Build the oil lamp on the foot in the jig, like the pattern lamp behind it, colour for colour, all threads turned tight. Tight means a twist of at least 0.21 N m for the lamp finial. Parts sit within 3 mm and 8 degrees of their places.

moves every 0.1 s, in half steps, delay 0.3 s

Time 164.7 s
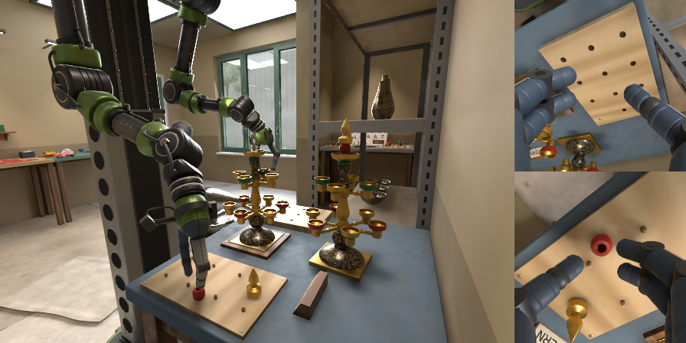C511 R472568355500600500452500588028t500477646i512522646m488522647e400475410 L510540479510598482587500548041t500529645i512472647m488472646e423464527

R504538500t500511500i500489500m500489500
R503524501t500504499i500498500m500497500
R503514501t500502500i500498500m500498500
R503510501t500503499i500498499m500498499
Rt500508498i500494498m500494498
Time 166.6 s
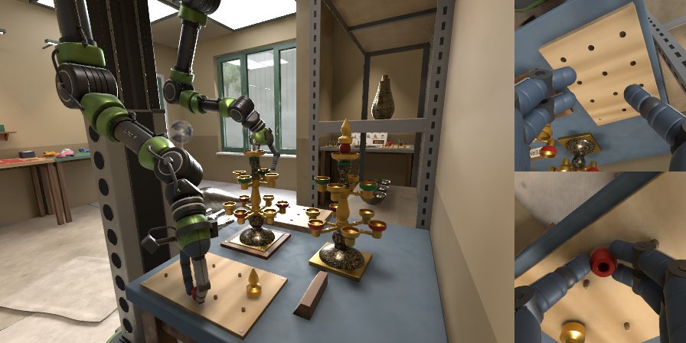C511 R472576355500600500452500588015t500484645i512516646m488516647e404475407 L510540479510598482587500548041t500529645i512472647m488472646e423465527

R539388577500480500500
R539388579501478502500
R539388579501478502500
R539388579503478501500
R539390579503478501500
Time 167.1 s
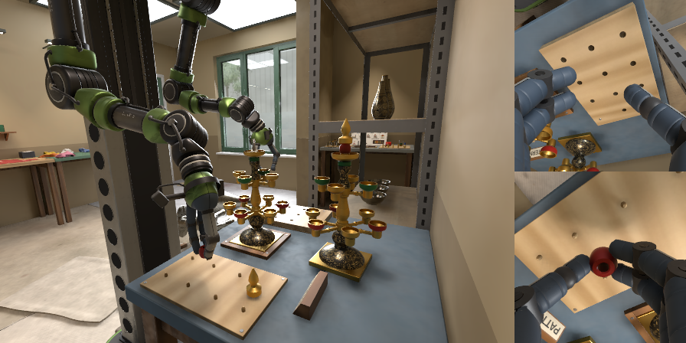C511 R476557364500600499445501584015t500484645i512516646m488516647e395474411 L510540479510598482587500548041t500529645i512472647m488472646e423464527

R539390579503478501500
R539388579501478502500
R540388581501478502500
R540390581501478502500
R543394586503478501500
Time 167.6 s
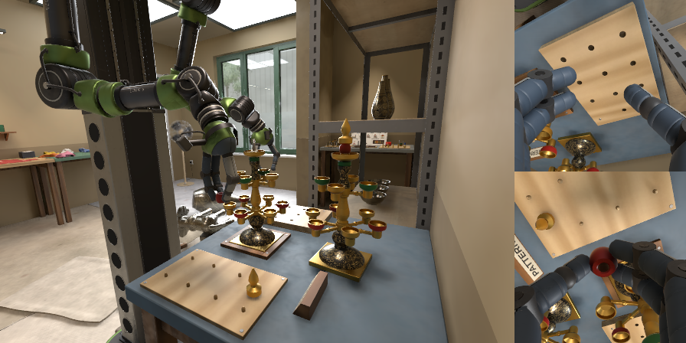C511 R483534379500600500433500575015t500484645i512516646m488516647e391474410 L510540479510598482587500548041t500529645i512472647m488472646e423465527

R545402592503478501500
R549418603503476501500
R553436610501476502500
R552458604501480502500
R545476592501484502500
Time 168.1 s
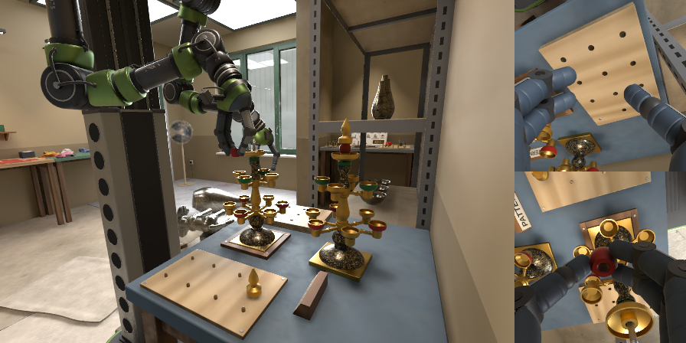C511 R491511396500600500423500564015t500484645i512516646m488516647e398475408 L510540479510598482587500548041t500529645i512472647m488472646e423465527

R533490562503490501500
R518498534
hold
hold
hold
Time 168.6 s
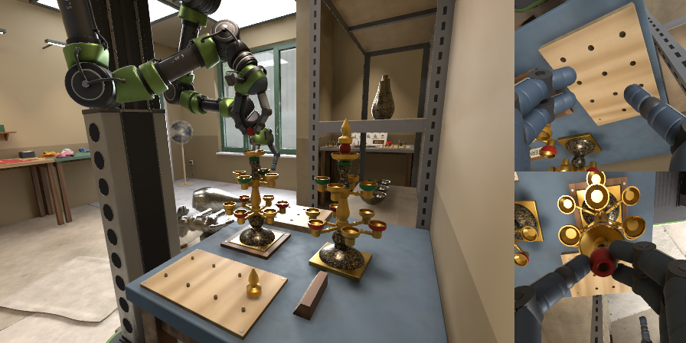C511 R500502415499600500415499553015t500484645i512516646m488516647e410475410 L510540479510598482587500548041t500529645i512472647m488472646e423465527

hold
hold
hold
hold
R506502500
hold
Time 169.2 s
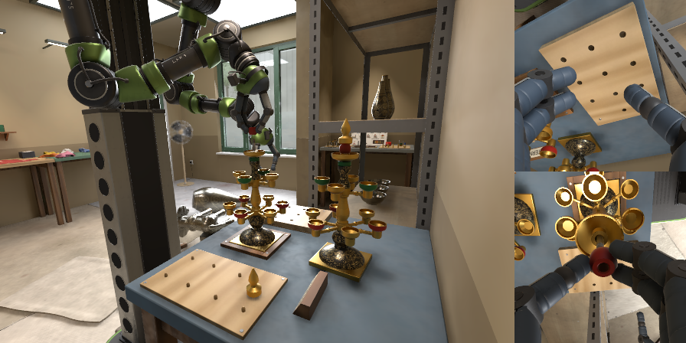C511 R500502416499600501415499552015t500484645i512516646m488516647e410475410 L510540479510598482587500548041t500529645i512472647m488472646e423464527

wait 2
R504520500
R504536498501500497500
R504550498
R504552498
R504550498
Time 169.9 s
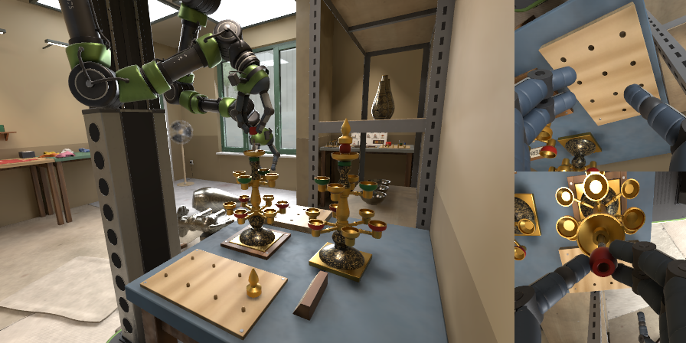C511 R500502416499600501415499552015t500484645i512516646m488516647e410475410 L510540479510598482587500548041t500529645i512472647m488472646e423464527

R504542500
R503530501
hold
hold
hold
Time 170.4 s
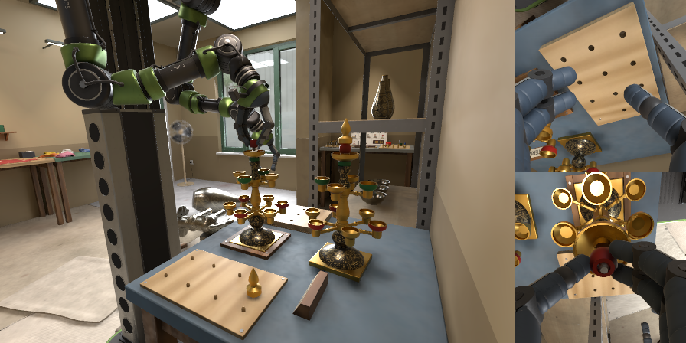C511 R500511415500600501415499552014t500484645i512516646m488516647e407475409 L510540479510598482587500548041t500529645i512472647m488472646e423464527

hold
Rt500505499i500496499m500495499
R504502500t500501500i500499500m500499500
Rt500499500i500502500m500501500
R504500500t500497500i500503500m500503500
Rt500496500i500504500m500504500
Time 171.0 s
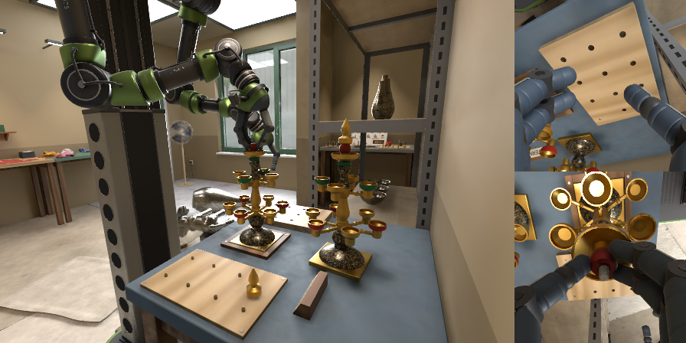C511 R500513416500600501415499552015t500484645i512516646m488516647e407475409 L510540479510598482587500548041t500529645i512472647m488472646e423465527

R505496502t500494500i500505500m500505500
R505476502i500503500
R504456494i500502500
R502460458498502501500
R499478416498504501500
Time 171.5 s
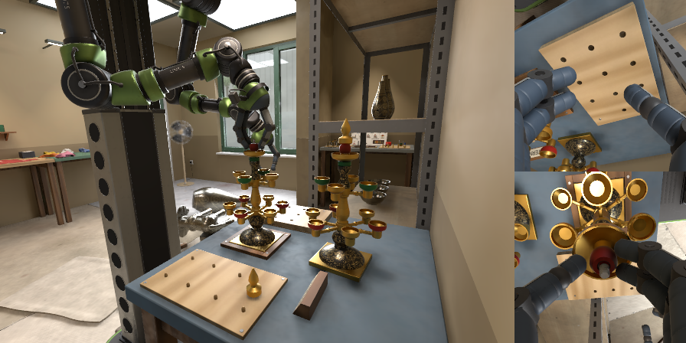C511 R500512416500600501415499552026t500478646i512521646m488521647e407475409 L510540479510598482587500548041t500529645i512472647m488472646e423465527

R499504383498506501500
R497526369500508500500t500497500i500503500m500503500
R498550371500508500500
R498574382498508501500i500503500
R500596396498508501500
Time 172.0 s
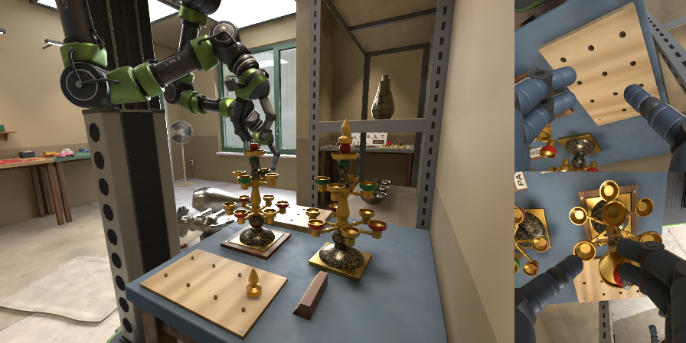C511 R500506403500600501416499554029t500476646i512522647m488523647e407475408 L510540479510598482587500548041t500529645i512472647m488472646e423465527

R501610409498508501500
R501620419498508501500
R501626424497508499500
R500628426497508499500
R500628428497508499500
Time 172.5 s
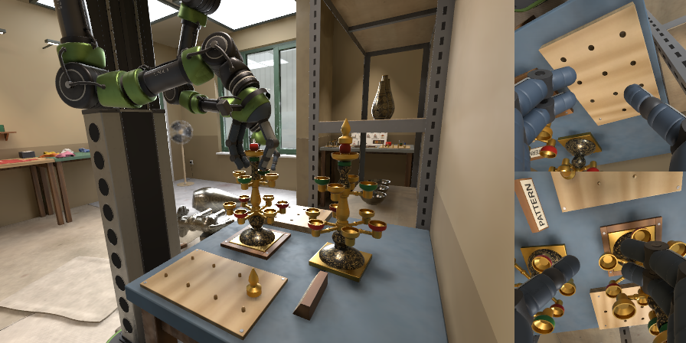C511 R499522381499600501419499559035t500474646i512525647m488526647e405475408 L510540479510598482587500548041t500529645i512472647m488472646e423464527

R500628428497508499500
R503626429497508499500
R502614436500508500500
R503594449500506500500
R501564467
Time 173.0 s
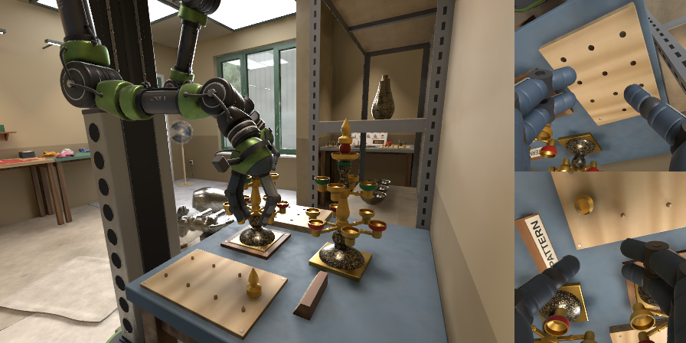C511 R499547366499600500422499563035t500473646i512525647m488526647e409475406 L510540479510598482587500548041t500529645i512472647m488472646e423464527

hold
hold
hold
hold
hold
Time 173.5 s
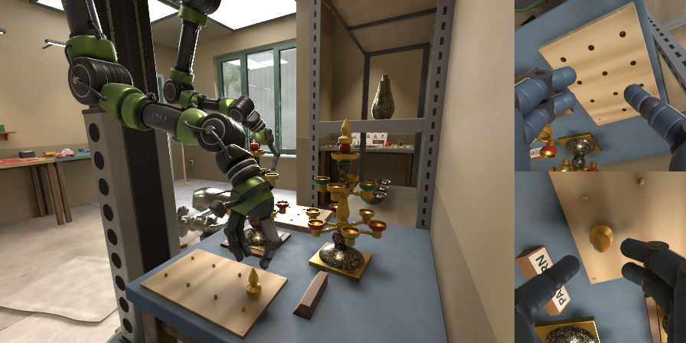C511 R499561357499600500424499565035t500473646i512525647m488526647e416474402 L510540479510598482587500548041t500529645i512472647m488472646e423464527

R504524500
R504546500500502500500
R503568501
R503578501
R503574503
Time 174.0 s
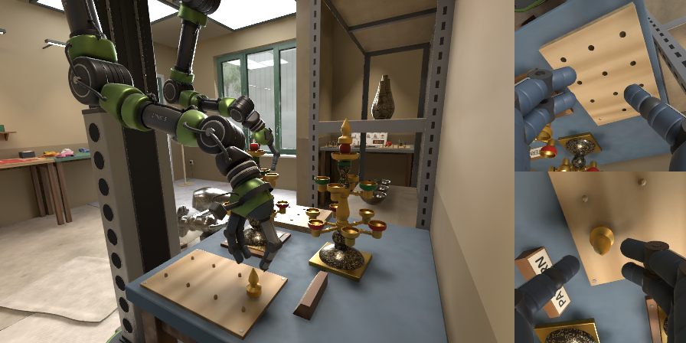C511 R499563357500600500424500565035t500473646i512525647m488526647e417474402 L510540479510598482587500548041t500529645i512472647m488472646e423464527

R503562503t500504500i500496500m500495500
R505542502t500509500i500492500m500492500
R505526502t500504499i500497499m500496499
Rt500503500i500498500m500496499
R503512501m500498499
